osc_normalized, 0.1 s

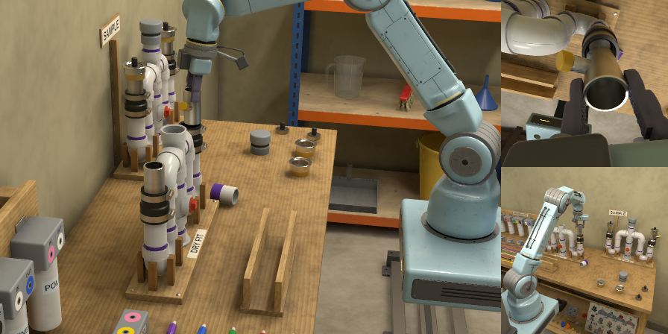R 648 13 289, 11 10 -99, 42 -91 -4, 36. Base. Camera 317 1651 903, 11 -90 -42, -99 -14 3

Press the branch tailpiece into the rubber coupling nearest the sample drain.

[0.002, 0.000, 0.011, -0.006, 0.014, -0.110, 0.39, 0.000, 0.000, 0.000]
